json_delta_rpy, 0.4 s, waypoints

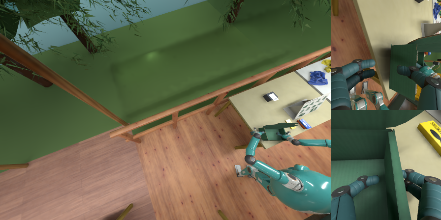R 575 -135 11, 64 -10 -76, -1 -99 12, 26, tips 0 -22 130, 12 21 131, -12 21 131. L 549 224 107, 36 -59 -72, 2 -77 64, 42, tips 0 30 129, 12 -29 130, -12 -29 131. Base. Camera 213 1305 1616, 38 8 -92, 5 -100 -7

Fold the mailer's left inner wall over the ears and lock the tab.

{"right": {"position": {"x": 0.5, "y": -0.6, "z": -4.7}, "rotation": {"roll": 0.0, "pitch": -1.0, "yaw": 0.0}, "thumb": {"thumb_x": 0.0, "thumb_y": 0.1, "thumb_z": 0.0}, "index": {"index_x": 0.0, "index_y": 0.4, "index_z": -0.4}, "middle": {"middle_x": 0.0, "middle_y": -0.5, "middle_z": -0.3}}, "left": {"position": {"x": 4.2, "y": -76.9, "z": -35.2}, "rotation": {"roll": -2.2, "pitch": -0.3, "yaw": 0.0}, "thumb": {"thumb_x": 0.0, "thumb_y": -0.1, "thumb_z": 0.0}, "index": {"index_x": 0.0, "index_y": -0.5, "index_z": 0.7}, "middle": {"middle_x": 0.0, "middle_y": -0.2, "middle_z": 0.6}}, "base": {"forward": -0.1, "left": 0.0, "turn_left": 0.0}}
